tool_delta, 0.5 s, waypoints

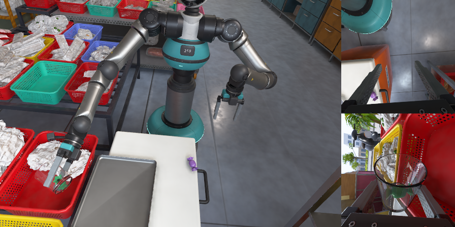R -335 697 428, -21 42 -88, -1 90 43, 73. L 305 635 773, 0 100 0, 100 0 -3, 80. Camera 831, 6 63 77, 100 -9 0

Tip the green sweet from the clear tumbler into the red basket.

R500503501500499564490 L500500500
